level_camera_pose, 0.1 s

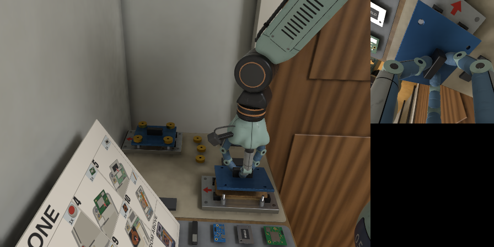R 145 439 539, 1 100 0, 5 0 100, 24, tips 0 -8 144, 19 17 148, -19 17 148. Base. Camera 519, 1 50 86, 100 -2 0
R536610385501600500505500600024t500500500i500500500m500500500 B500500500

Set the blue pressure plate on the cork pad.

R536611385501600500505500600009t500508495i500494499m499494500
